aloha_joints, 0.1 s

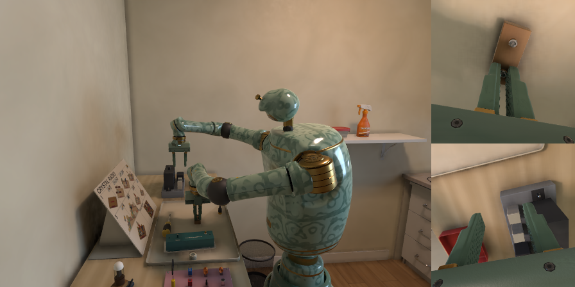R joints 108 60 -88 87 136 -122 -20, 531 -393 206, 0 0 -100, 100 -1 0, 46. L joints 85 -11 -91 70 108 -105 28, 447 -128 32, 0 0 -100, -100 -6 0, 8. Torso joints 267. Base. Camera 473 1008 605, -9 -98 -20, -100 9 0
[1.481, -0.197, -1.581, 1.216, 1.877, -1.835, 0.485, 0.08, 1.884, 1.052, -1.531, 1.525, 2.367, -2.136, -0.346, 0.41, 0.267, 0.000, 0.000, 0.000]

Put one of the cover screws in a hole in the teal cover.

[1.479, -0.196, -1.583, 1.216, 1.875, -1.834, 0.485, 0.05, 1.885, 1.052, -1.531, 1.524, 2.367, -2.136, -0.346, 0.41, 0.266, 0.000, 0.000, 0.000]
